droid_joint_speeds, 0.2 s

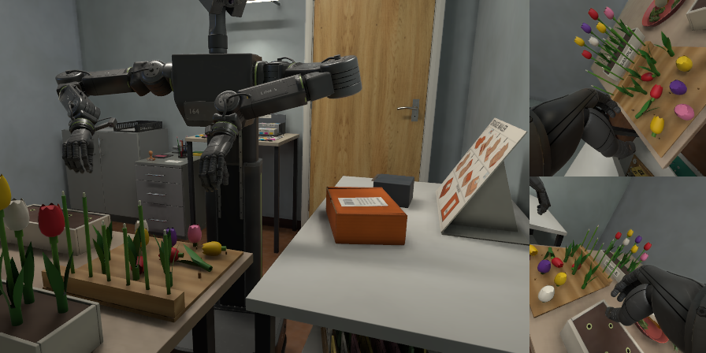R joints 31 87 -52 133 39 -30 55, 439 -245 199, 19 24 -95, 93 28 26, 18, tips 13 24 104, 18 54 105, 3 55 106, -10 55 102, -23 57 92. L joints 92 45 -109 126 40 -72 72, 474 130 184, 7 19 -98, -95 31 0, 52, tips 13 -7 104, 18 -72 105, 3 -72 105, -10 -72 102, -23 -75 92. Torso joints 731. Base. Camera 1338 423 413, -95 -19 -23, -20 98 0

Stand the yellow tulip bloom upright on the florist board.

[0.00, 0.01, 0.00, 0.01, -0.01, 0.00, 0.01, 0.77, 0.000, 0.000, 0.000, 0.000, 0.000, 0.000, 0.000, 0.000, 0.000, 0.000, 0.000, 0.000, 0.000, 0.000, 0.000, 0.00, 0.00, 0.00, 0.01, 0.00, 0.00, 0.00, 0.35, 0.000, 0.000, 0.000, 0.000, 0.000, 0.000, 0.000, 0.000, 0.000, 0.000, 0.000, 0.000, 0.000, 0.000, 0.000, 0.000, 0.018, -0.154, 0.41]
